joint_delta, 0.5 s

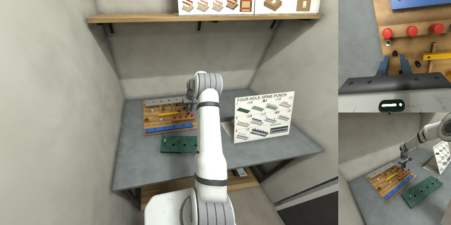R joints 13 49 75 0 56 -13, 698 -146 57, 0 0 -100, 0 100 0, 27. Torso joints 434. Base. Camera 6 136 692, 73 -13 -67, -17 -98 0

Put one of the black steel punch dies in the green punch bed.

R500515506500479500500 B500500500
